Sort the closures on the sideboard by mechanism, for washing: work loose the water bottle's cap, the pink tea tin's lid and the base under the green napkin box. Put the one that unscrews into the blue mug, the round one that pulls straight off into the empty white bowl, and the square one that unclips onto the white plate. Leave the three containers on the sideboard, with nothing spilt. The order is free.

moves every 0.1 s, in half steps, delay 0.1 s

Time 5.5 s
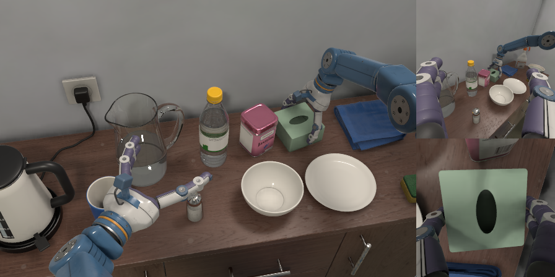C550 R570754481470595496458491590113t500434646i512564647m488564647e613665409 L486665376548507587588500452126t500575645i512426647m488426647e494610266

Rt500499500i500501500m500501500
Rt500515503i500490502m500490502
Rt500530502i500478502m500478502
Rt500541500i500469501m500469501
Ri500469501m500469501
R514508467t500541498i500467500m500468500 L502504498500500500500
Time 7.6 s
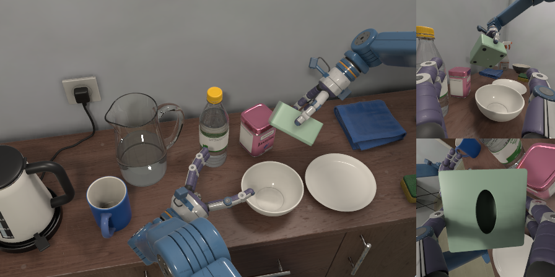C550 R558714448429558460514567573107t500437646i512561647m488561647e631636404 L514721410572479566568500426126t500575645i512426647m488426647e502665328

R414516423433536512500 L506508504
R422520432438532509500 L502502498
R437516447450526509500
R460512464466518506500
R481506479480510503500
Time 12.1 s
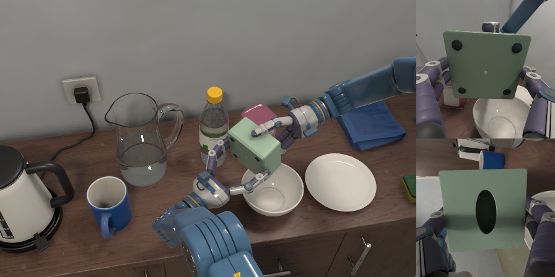C550 R535717430413528458521596520107t500437646i512561647m488561647e617640404 L525720421571479567569500427107t500563646i512438647m488438647e511668333

L489500481
L489502479
L489502479
L493500484
L497498490
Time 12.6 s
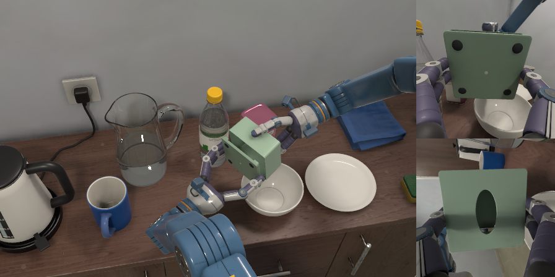C550 R535717430413528458521596520107t500437646i512561647m488561647e617640404 L521721417571479567569500427107t500563646i512439647m488439647e508668332

hold
L504496494
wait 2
R512496503502500500500
R523494513504498500500
R545494526514492497500
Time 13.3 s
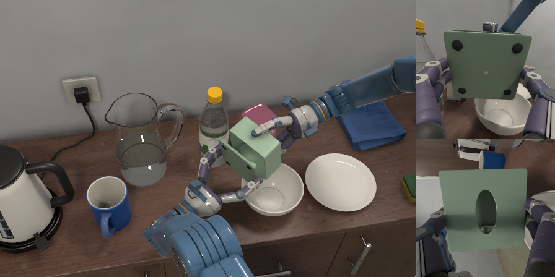C550 R536717430414528458521596521107t500437646i512561647m488561647e618640404 L520722416571479567569500427107t500563646i512439647m488439647e507669331

R568496534526482495500
R590498543540472492500
R605502548551464489500
R609508552559458487500
R607516556563456487500
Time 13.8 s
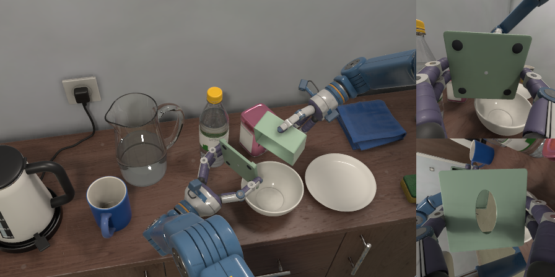C550 R553718440424543452518586549107t500437646i512561647m488561647e627641406 L521722416571479567569500427107t500563646i512439647m488439647e507669331

R597526559563454487500
R586538565565452484500
R566550569565452484500
R546558570565454484500
R524568569565454486500
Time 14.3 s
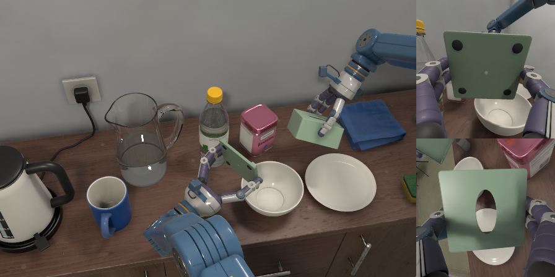C550 R576727457449576460495544590107t500437646i512561647m488561647e630645408 L521722416571479567569500427107t500563646i512439647m488439647e507669331

R510578566565452486500
R501578552555460487500
R496576538546468490500
R497564520528480495500
R500554504516490497500
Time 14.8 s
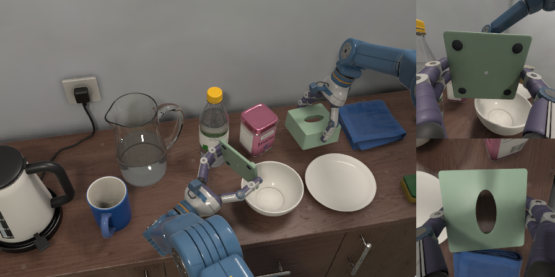C550 R578747475468594487462500593107t500437646i512561647m488561647e621654409 L520722416571479567569500427107t500563646i512439647m488439647e507668331

R506538494
R507526484
R507514482
hold
R509506477498500498500
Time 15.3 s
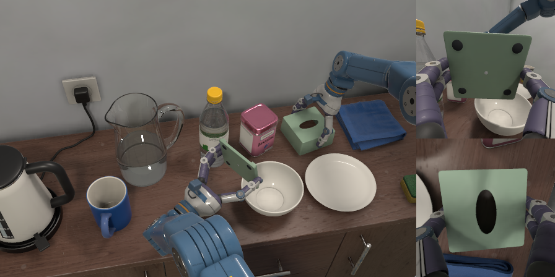C550 R577756478469595493458493591107t500437646i512561647m488561647e618661410 L521722416571479567569500427107t500563646i512439647m488439647e507669331

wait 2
Rt500530501i500475501m500476501
Rt500510501i500492501m500492501
Rt500499500i500501500m500501500
Rt500497500i500503500m500503500
Rt500496500i500505500m500505500
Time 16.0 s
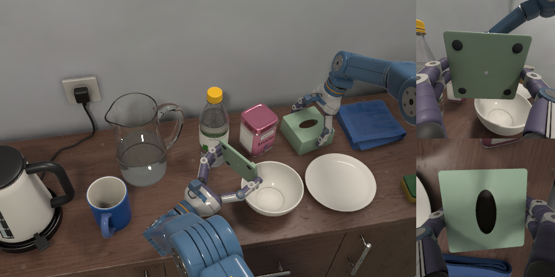C550 R577756479470595494458492590110t500436645i512562647m488562647e618661410 L520722416571479567569500427107t500563646i512439647m488439647e507669331

Rt500493500i500510500m500510500
Rt500492500i500507500m500508500
Rt500495500m500504500
hold
hold
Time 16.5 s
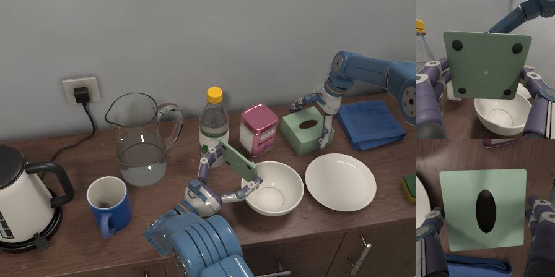C550 R577756479470595494458492590126t500426645i512572647m488572647e618661410 L520722416571479567569500427107t500563646i512439647m488439647e507669331

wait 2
R511504475
R513502475
R513496475
R517484477
R521466479496502500500
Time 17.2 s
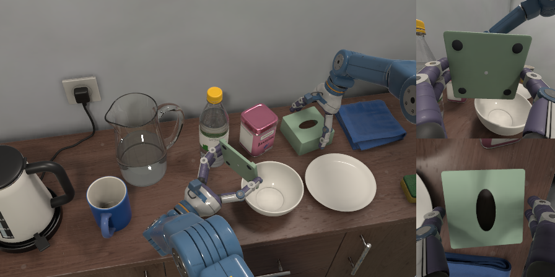C550 R577754479470595494458492590126t500426645i512572647m488572647e618660410 L520722416571479567569500427107t500563646i512439647m488439647e507669331

R523444473488508503500
R520430461478516505500
R507422442462528508500
R494420424449538511500
R477424411439542511500
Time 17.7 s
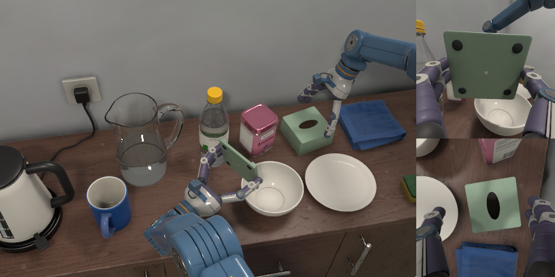C550 R579737474463591484471505596126t500426645i512572647m488572647e624650408 L521722416571478567569500427107t500563646i512439647m488439647e507669331

R465432402435542512500
R448444397432540510500
R438458399430538508500
R427470404428534504500
R417480410428532504500
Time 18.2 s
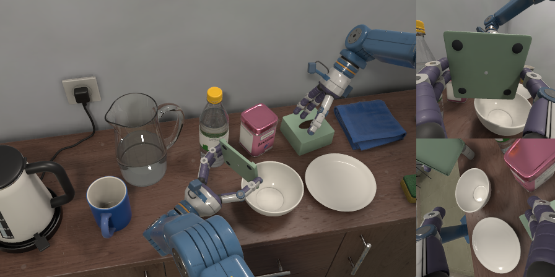C550 R565721451445569454501556583126t500426645i512572647m488572647e626642406 L521722416571478567569500427107t500563646i512439647m488439647e507669331

R409488417430528502500
R406494421430526502500
R406498425434520500500
R408504429440518499500
R418508434454512500500
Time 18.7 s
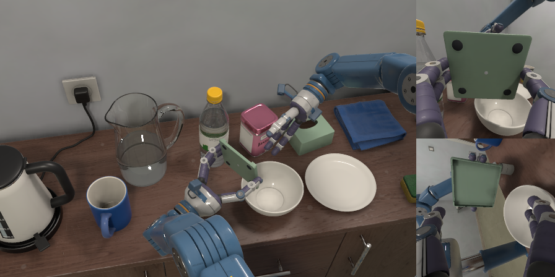C550 R540718432433536435515592535126t500426645i512572647m488572647e612648406 L521722416571479567569500427107t500563646i512439647m488439647e507669331

R431512440468508502500
R447512449484506501500
R464510460494504500500
R479506473
R489504483
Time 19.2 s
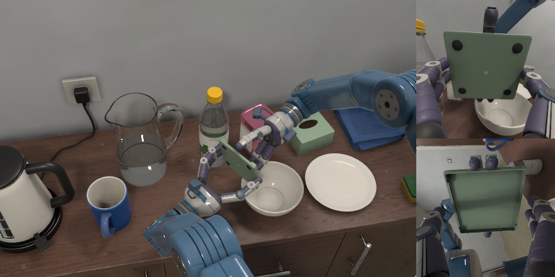C550 R525720420430523432516597516126t500426645i512572647m488572647e601652402 L520722416571479567569500427107t500563646i512439647m488439647e507669331

R497500490
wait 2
Rt500505500i500495500m500496500
hold
Rt500505500i500496500m500496500
Rt500504500i500496500m500496500
Ri500496500
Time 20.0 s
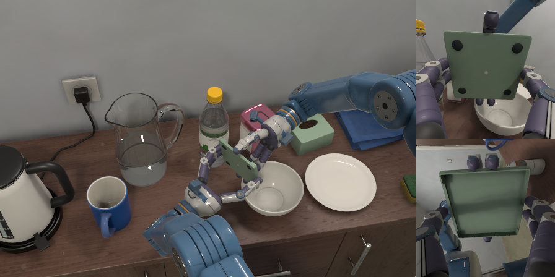C550 R524721418430523433516597516119t500431646i512567647m488568647e599652402 L520722416571479567569500427107t500563646i512439647m488439647e507669331

R504498496t500503500i500496500m500497500
Rt500503500i500501500m500496500
Rt500503500
Rt500501500i500499500m500501500
Rt500504501i500494501m500496501
Rt500511502i500488502m500490502
Rt500517502i500485502m500484502
Rt500516502m500486502
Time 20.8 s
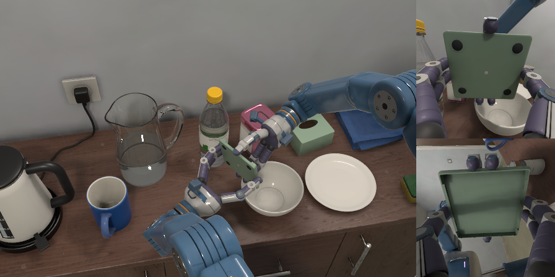C550 R524721418430523433516597516110t500437646i512564647m488564647e599652402 L520722416571478567569500427107t500563646i512439647m488439647e507669331

Rt500517502i500485502m500485502
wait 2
Lt500479502i500516502m500516502
Lt500499500i500500501m500500501
R504496496 Lt500502500i500498500m500498500
Lt500504500i500496500m500496500
Lt500510500i500490500m500490500
Lt500511499i500489499m500489499
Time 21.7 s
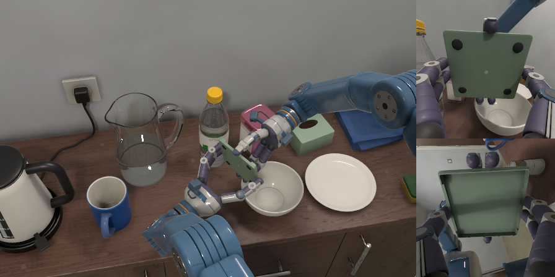C550 R524721418430523433516597516109t500437646i512563647m488563647e599652402 L520722416571479567569500427116t500568646i512435647m488435647e507669331

Lt500507499i500493499m500493499
Lt500501500i500498500m500498500
hold
R504496498
hold
R504496496
R508496500
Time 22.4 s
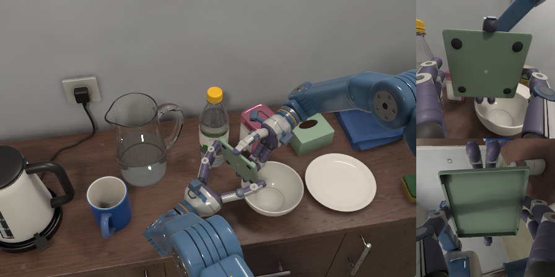C550 R524720418430523433516597516109t500437646i512563647m488563647e599652402 L521722416571479567569500427126t500575645i512426647m488426647e507669331

R512494505
R527494515502502496500
R545494524503506490500
R568496532509512479500
R588502537514518467500
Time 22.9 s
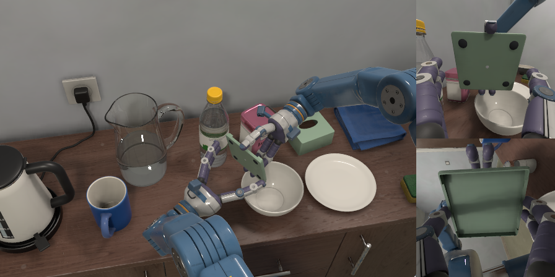C550 R530720423429527435521596517109t500437646i512563647m488563647e603651403 L520722416571478567569500427126t500575645i512426647m488426647e507669331

R604510536520522455500
R612518530521526445500
R617526524523530441500
R617534518523530441500
R613540512523528439500
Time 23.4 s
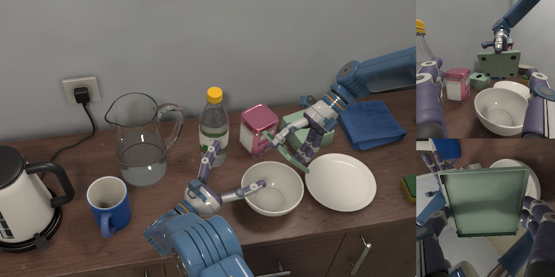C550 R556726431437565457562575522109t500437646i512563647m488563647e626633402 L521722416571478567568500427126t500575645i512426647m488426647e507669331

R610546506523528437500
R608548500523528437500
R608550496525530437500
R598546495523528441500
R590544493521526445500
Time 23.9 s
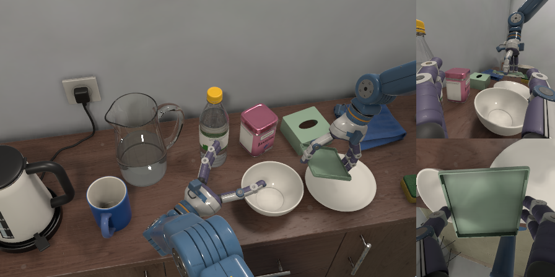C550 R582739433472595485595530512109t500437646i512563647m488563647e642625397 L521722416571478567569500427126t500575645i512426647m488426647e507669331

R572536494517522453500
R554526495514516465500
R534514494507510480500
R522504493503504490500
R514498495
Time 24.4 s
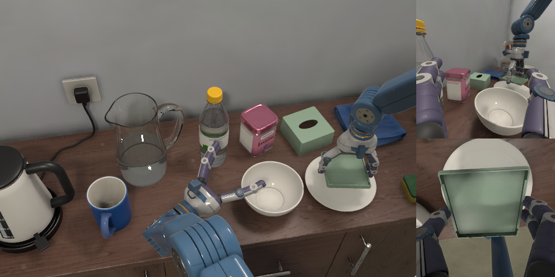C550 R594747433499600499600501500109t500437646i512563647m488563647e638624397 L520722416571478567569500427126t500575645i512426647m488426647e507669331

hold
hold
hold
R510506495
R512516493
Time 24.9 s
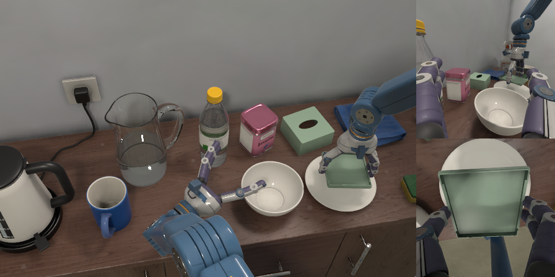C550 R595747433500600499600500500109t500437646i512563647m488563647e637624397 L520722416571479567569500427126t500575645i512426647m488426647e507669331

R512532493
R510542493
R510546495
R510542495
R510530495
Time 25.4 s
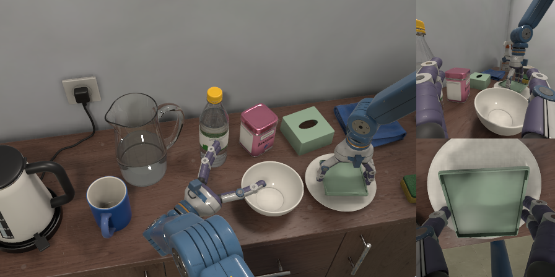C550 R595757433500600499600500500109t500437646i512563647m488563647e633629400 L520722416571479567569500427126t500575645i512426647m488426647e507669331

R510518493
hold
R510498495
hold
hold
Rt500513502i500490502m500489502
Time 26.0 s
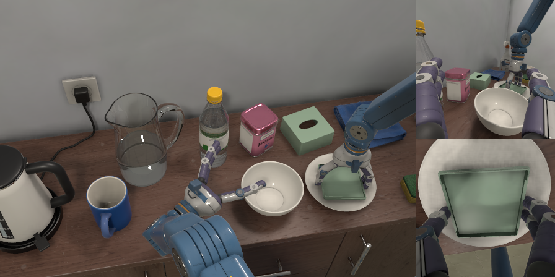C550 R595760433500600499600500500109t500437646i512563647m488563647e630632402 L520722416571479567569500427126t500575645i512426647m488426647e507669331

Rt500504501i500497501m500496501
Rt500499500i500501500m500501500
Rt500497500i500503500m500503500
Rt500495500i500505500m500505500
Rt500491500i500509500m500509500
Rt500493500i500506500
hold
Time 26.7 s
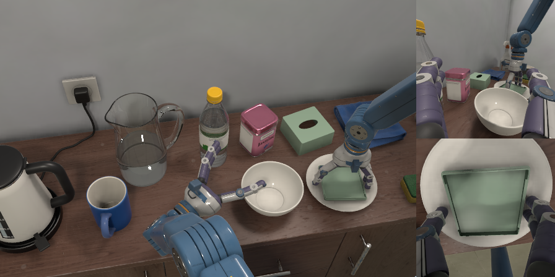C550 R595760433500600499600500500126t500428646i512571647m488571647e630632402 L520722416571479567569500427126t500575645i512426647m488426647e507669331

hold
R510496493t500500499
Rt500502500i500498500m500499500
R510492495t500506502i500495502m500495502
R510488495t500499500i500500499m500499500
R510472495t500498499i500502499
R508456496
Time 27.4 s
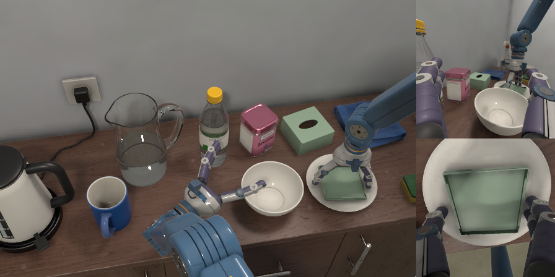C550 R595759433500600499600500500123t500430647i512570648m488570648e630631401 L520722416571479567569500427126t500575645i512426647m488426647e507669331

R496438502504496500500m500501499
R481426511506488502500
R457422526512480503500
R436428537516476507500
R420438546520472507500
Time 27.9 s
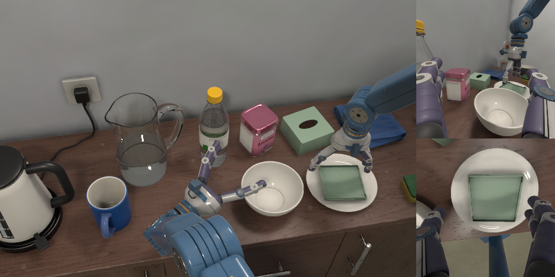C550 R589744437498600504600502508126t500427645i512572646m488572647e631622395 L521722416571479567569500427126t500575645i512426647m488426647e507669331

R411446553523468509500
R407454553525466509500
R405458553525464509500
R405462551527464509500
R407464549527464511500
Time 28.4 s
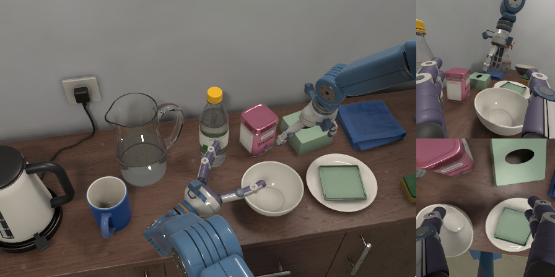C550 R565731451488597521593504537126t500427645i512572646m488572647e613618388 L520722416571479567569500427126t500575645i512426647m488426647e507669331

R422472538525470509500
R443478529518476507500
R471488516510486503500
R488492507506494502500
hold
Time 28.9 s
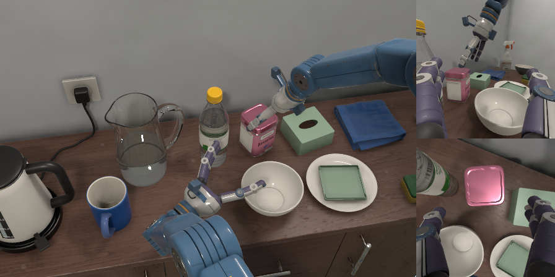C550 R546724461476591533581500558126t500427645i512572646m488572647e602621386 L520722416571479567569500427126t500575645i512426647m488426647e507668331

R504498498
hold
hold
hold
R502506502t500506500i500493500m500494500
R500518504t500513500i500487500m500488500
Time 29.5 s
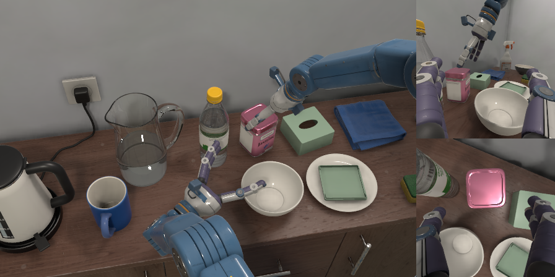C550 R545724461476591534581500559126t500427645i512572646m488572647e602621386 L521722416571479567569500427126t500575645i512426647m488426647e507669331

R495534510t500512500i500488500m500489500
R491546517t500501500i500499500m500500501
R489556521t500505501i500497501m500497501
R489558519t500499500i500498500m500497500
R489552515t500502500m500498499
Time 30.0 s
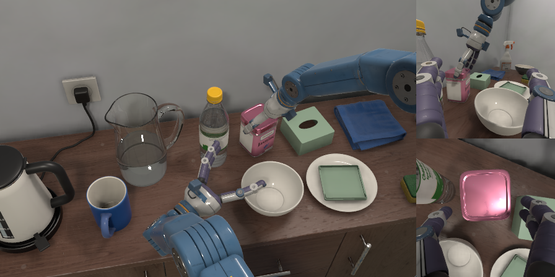C550 R542735465476591533581500559106t500439646i512561647m488562648e598629390 L520722416571479567569500427126t500575645i512426647m488426647e507668331

R493542512t500501499m500498499
R496528508t500504500i500497500m500499500
R498518504t500511501i500491501m500493501
Rt500502500i500498500m500498500
R504502498t500497499i500503499m500501499
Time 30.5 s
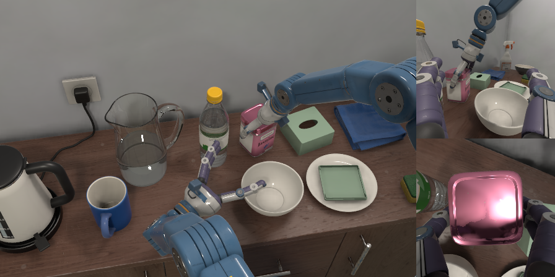C550 R540745469476591534581500559093t500445646i512554647m488556648e594639394 L521722416571479567569500427126t500575645i512426647m488426647e507668331

Rt500495499i500505499
hold
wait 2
Rt500508500i500494500m500495500 Lt500494500i500506500m500506500
Lt500490502i500504501m500504501
Rt500506500i500494500m500494500 Lt500490503i500507502m500507502
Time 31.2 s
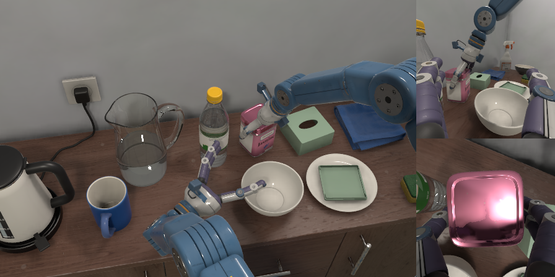C550 R540745469476591534581500559098t500443646i512557646m488558646e594639394 L520722416571479567569500427126t500574646i512427647m488427647e507669331

Rt500501500i500494500m500494500 Lt500497499i500503499m500503499
Ri500494500m500494500 Li500506499m500507499
Rt500501500i500494500m500494500 Lt500501498i500501498m500501498
Rt500502500i500494500m500494500 Lt500499499i500503499m500503499
Rt500503500i500499500m500494500 Lt500497500i500499500m500499500
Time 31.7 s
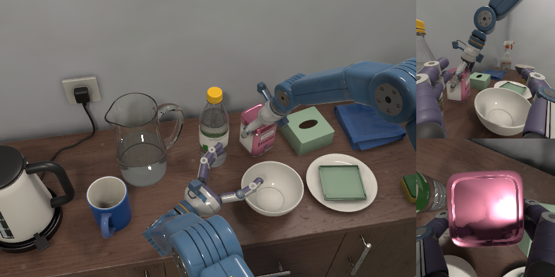C550 R540745469476591534581500559083t500448646i512548646m488548646e594639394 L520722416571479567569500427113t500566646i512436647m488436647e507669331

R504498496t500504500m500494500 Lt500490502i500509501m500509501
Rt500501500i500498500m500499500 Lt500498500i500502500m500501500
Rt500507500i500493500m500495500 Lt500493501i500507501m500507501
Rt500515500i500487500m500488500 Lt500503499i500497499m500497499
Rt500525497i500481498m500481498
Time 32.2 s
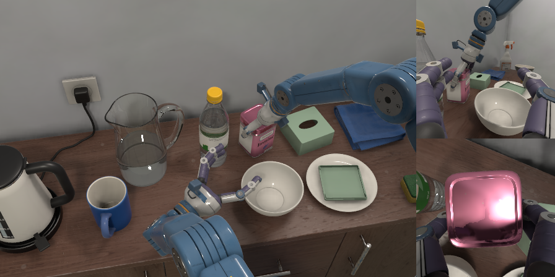C550 R540745469476591534581500559078t500450645i512545646m488545646e594639394 L520722416571478567569500427103t500560646i512440647m488440647e507669331

Rt500524497i500480498m500480498
Rt500525497i500478497m500477497
R504490498i500477497
R504482496
R504462494500498502500 L504498494500498500500
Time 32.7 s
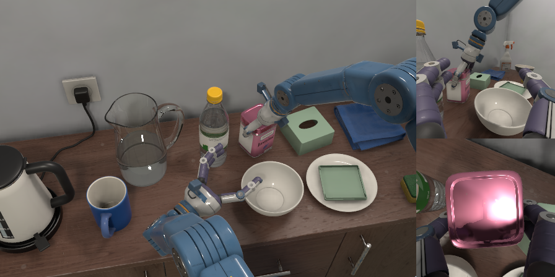C550 R540744469476591534581500559074t500454645i512544646m488544647e594639394 L520722416571479567569500427108t500563646i512438646m488438646e507669331

R505442484500492502500 L497498490498496502500
R504420470500484502500 L479502481494488504500
R506408454500478500500 L459506474488478509500
R503400438498472500500 L436498465483468511500
R498398426498468502500 L420484462481462513500
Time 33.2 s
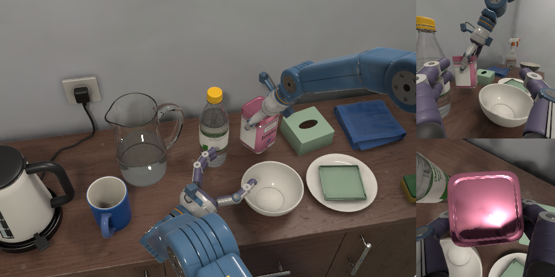C550 R540730464472591531575501567073t500453645i512544646m488544647e599627389 L515723414566484574575499433108t500563646i512438646m488438646e505664330

R490400420498466502500 L422454466481462513500
R482402417498468502500 L435426477483466513500
R469408416496470500500 L457408490485472511500
R456414418496472500500 L476408499488478509500
R436426425498472502500 L488428505492486504500
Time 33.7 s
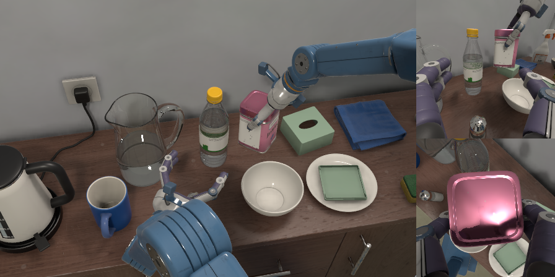C550 R535706444464591521554502584074t500453645i512544646m488544647e604609374 L497711409540503592592499460108t500563646i512438646m488438646e502638320

R418438436498476502500 L496454504494492502500
R401456455496480502500 L500480500
R392468470496482502500
R407484483498486502500 L502500498500500500500
R429492490498492502500
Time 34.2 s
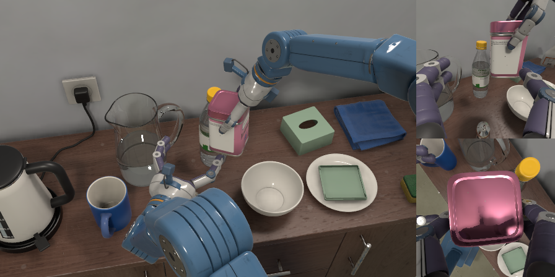C550 R514692431460591512536504593073t500453645i512544646m488544647e592610363 L494701410533508594594500467108t500563646i512438646m488438646e507627316

R460496492
R484496493500498502500
hold
hold
hold
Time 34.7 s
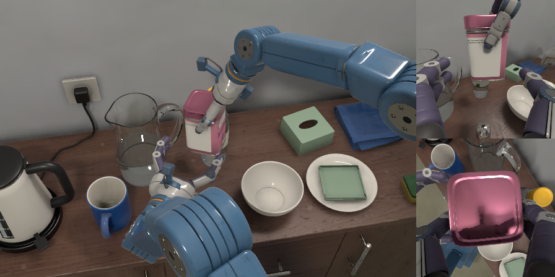C550 R503691431459591510533504594073t500453645i512544646m488544647e585616364 L494701410533508594594500467108t500563646i512438646m488438646e507627316

hold
hold
hold
L506496496
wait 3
L508498504498498500500t500494500i500506500m500506500
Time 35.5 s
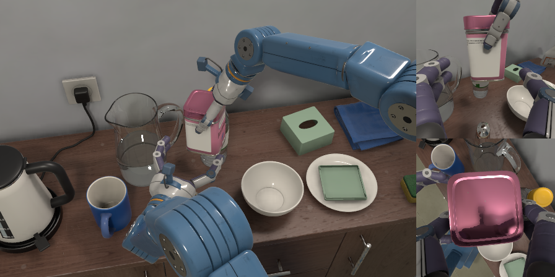C550 R503691431459591510533504594073t500453645i512544646m488544647e585616364 L495701410533508594594500467108t500563646i512438646m488438646e507627316

L513498513494498498500
L519498527490498497500i500506500m500506500
L524498539488496495500t500495501i500504501m500504501
L529502547488496497500t500499500i500502501m500502501
L527504549490498497500i500504501m500504501
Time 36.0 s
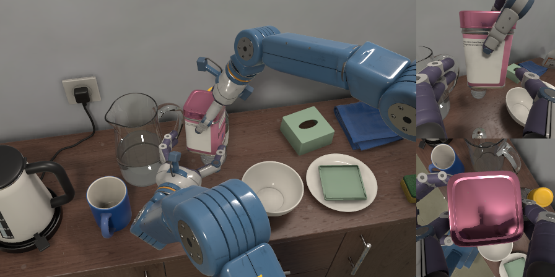C550 R503691431459591510533504594073t500453645i512544646m488544647e585616364 L498701417531514594595495470094t500556646i512445647m488445647e513627319

L522504541t500491501i500511501m500511501
L518502531t500498500i500502500m500502500
L513500521t500502499i500496499m500496499
L511500511t500505499
hold
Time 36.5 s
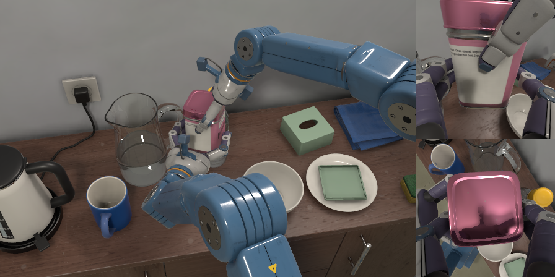C550 R503691431459591510533504594073t500453645i512544646m488544647e585616364 L501703427531517594595493470090t500554646i512447647m488447647e519630325

L506498498
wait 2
L506496496500500500500t500492500i500506500m500505500
hold
Lt500494500m500505500
Lt500499500i500506500m500505500
